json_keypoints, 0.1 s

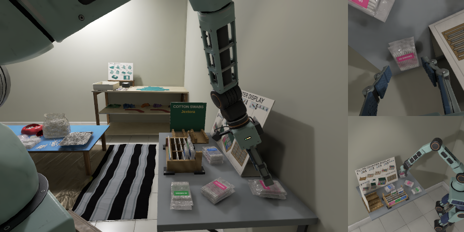R 610 -213 77, 27 -42 -87, 85 53 0, 72. Base. Camera 43 -283 400, 76 58 -28, 61 -79 3
{"arm": {"points": [577.5, -161.7, 180.5, 570.3, -237.0, 76.5, 648.8, -188.2, 76.8]}, "base": [0.0, 0.0, 0.000]}

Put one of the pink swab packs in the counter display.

{"arm": {"points": [577.4, -161.6, 174.4, 570.3, -237.0, 70.5, 648.8, -188.2, 70.8]}, "base": [0.1, 0.2, 0.000]}
